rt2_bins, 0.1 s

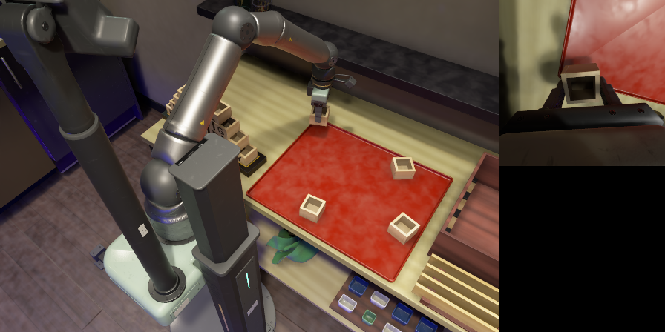R -28 -589 879, 0 0 -100, -37 93 0, 56. Base. Camera -509 296 1795, 44 -47 -76, -78 -62 -7

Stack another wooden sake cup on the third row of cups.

0 131 131 136 128 128 143 147 128 128 128
